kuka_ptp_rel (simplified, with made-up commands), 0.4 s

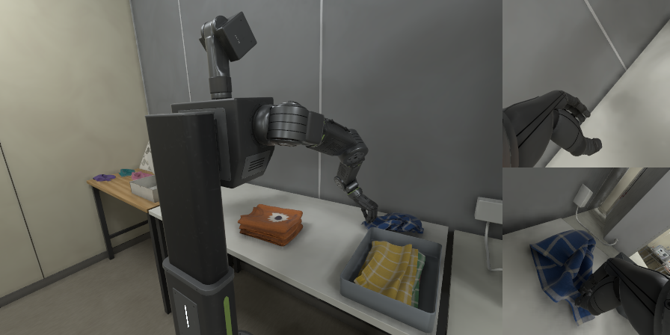R joints 74 17 -129 46 75 -75 143, 578 -313 35, 5 -8 -100, -12 -99 7, 0, tips 13 28 105, 18 40 105, 4 41 106, -10 38 102, -23 40 91. L joints 83 70 -102 108 54 -38 43, 542 297 213, 8 -2 -100, -97 23 -8, 38, tips 13 -14 105, 17 -65 105, 3 -65 105, -11 -65 102, -23 -66 92. Torso joints 811. Base. Camera -469 -522 547, 75 61 -25, 62 -78 -6

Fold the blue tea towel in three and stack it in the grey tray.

R: PTP_REL {A1 4.51, A2 3.43, A3 -0.19, A4 8.49, A5 -1.68, A6 -1.65, A7 1.48}
L: GRIP(38.4)
